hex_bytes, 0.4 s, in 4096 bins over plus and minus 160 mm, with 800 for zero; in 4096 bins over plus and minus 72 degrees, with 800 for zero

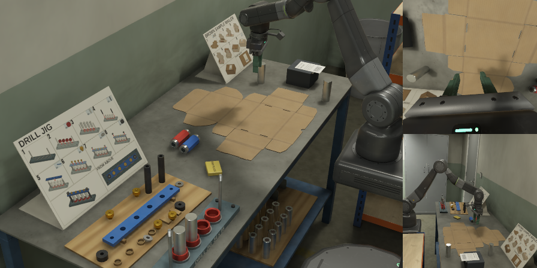R 221 968 2068, 0 100 -1, -32 -1 -95, 47. Base. Camera 1147, 0 53 85, 100 0 0

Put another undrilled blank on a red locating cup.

7462708E9800800800917800800800
